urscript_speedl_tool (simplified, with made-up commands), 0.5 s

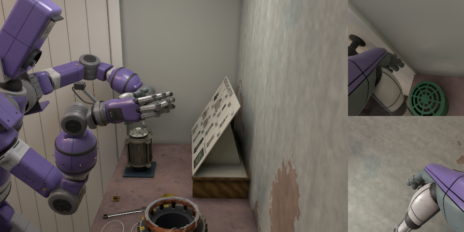R -49 258 861, 79 -17 59, 58 -10 -81, 96, tips 15 -12 123, 21 106 124, 4 106 125, -13 107 122. L -180 615 1511, 0 100 0, 61 0 -79, 96, tips 15 18 120, 21 -111 121, 4 -112 122, -12 -112 118. Base. Camera 747, 0 35 94, 100 0 0

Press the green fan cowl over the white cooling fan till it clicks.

right: speedl(in_tool([0.000, 0.000, 0.000, 0.00, 0.00, 0.00]), a=5)
right: rq_move(0)
right: set_thumb([0.000, 0.000, 0.000])
right: set_index([0.000, 0.000, 0.000])
right: set_middle([0.000, 0.000, 0.000])
right: set_ring([0.000, 0.000, 0.000])
left: speedl(in_tool([0.001, -0.002, 0.032, 0.00, 0.01, -0.04]), a=5)
left: rq_move(0)
left: set_thumb([0.000, 0.000, 0.000])
left: set_index([0.000, 0.000, 0.000])
left: set_middle([0.000, 0.000, 0.000])
left: set_ring([0.000, 0.000, 0.000])
set_base([0.000, 0.000, 0.000])
